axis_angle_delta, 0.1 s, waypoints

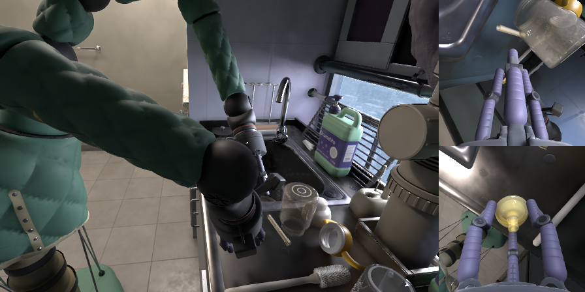R 502 386 63, -20 40 -90, 87 50 3, 51. L 440 511 80, 67 -26 -69, 63 69 36, 33. Camera 719 134 428, -68 58 -44, 64 77 3

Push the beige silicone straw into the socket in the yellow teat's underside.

right position: 0.6 0.0 1.4; rotation: 0.47 0.67 -0.57 19.7; gripper: 4.9
left position: 2.6 0.8 -4.2; rotation: 0.90 -0.04 -0.43 0.7
